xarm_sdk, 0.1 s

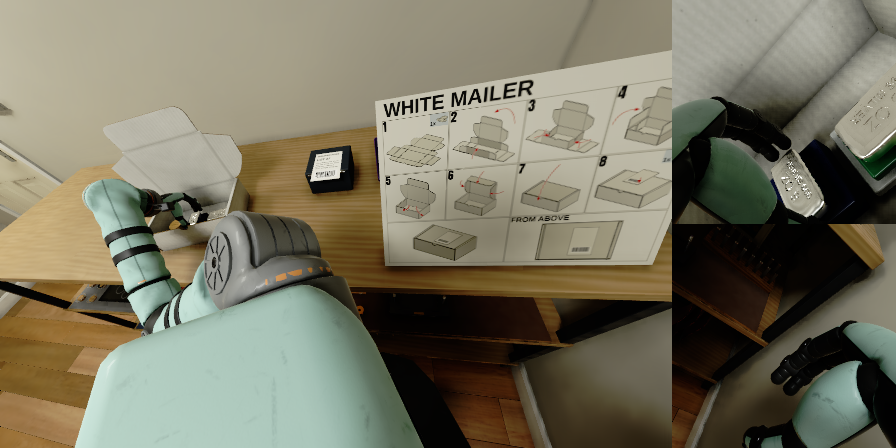R 348 -210 807, -5 0 -100, 71 71 -3, 37, tips 13 14 105, 18 64 106, 4 64 105. L -175 653 886, 1 0 -100, -26 -97 0, 61, tips 13 -2 105, 18 -76 105, 3 -76 105. Base. Head 69 46. Camera 135 75 1275, 8 65 -76, 91 -36 -21
right.set_servo_cartesian([348.3, -209.7, 807.0, -178.1, -2.1, 135.0])
right.set_gripper_position(389)
right.move_thumb(12.8, 14.4, 104.7)
right.move_index(17.6, 63.6, 105.7)
right.move_middle(3.7, 64.1, 105.0)
left.set_servo_cartesian([-174.6, 653.1, 886.3, -179.9, -0.3, -15.1])
left.set_gripper_position(648)
left.move_thumb(13.0, -1.7, 104.5)
left.move_index(17.8, -75.6, 105.4)
left.move_middle(3.1, -75.9, 105.4)
base.move(0.0, 0.0, 0.0)
head.move(68.7, 45.9)

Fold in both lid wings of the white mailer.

right.set_servo_cartesian([348.5, -209.5, 807.0, -178.0, -2.1, 135.0])
right.move_thumb(13.0, 15.2, 104.9)
right.move_index(18.4, 64.4, 104.9)
right.move_middle(3.7, 64.4, 105.1)
left.set_servo_cartesian([-174.6, 653.5, 891.7, -179.9, -0.3, -15.1])
left.set_gripper_position(642)
left.move_thumb(13.0, -2.6, 104.6)
left.move_index(17.7, -76.5, 105.4)
left.move_middle(3.2, -76.2, 105.4)
